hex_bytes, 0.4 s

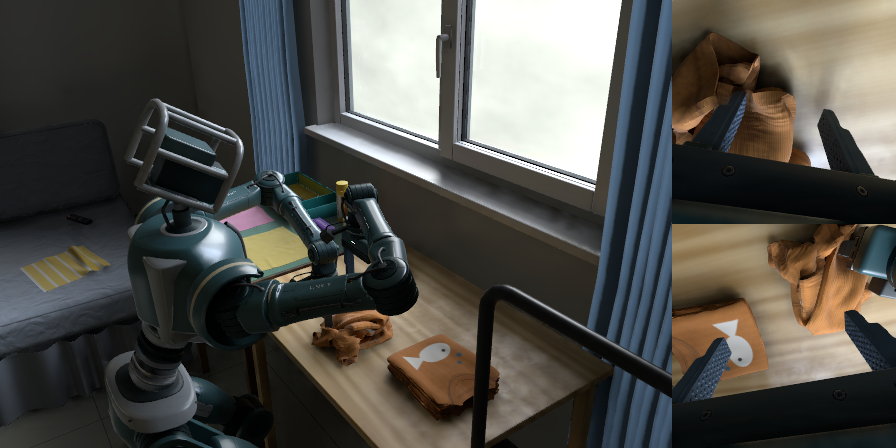R 28 720 1220, 0 100 0, -52 0 86, 110. L -70 912 1337, 0 100 -1, -12 1 99, 70. Base. Camera 1674, -2 42 91, 100 5 0

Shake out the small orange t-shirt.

8008008008008008000007FA7FA80E800800800BA3800800800
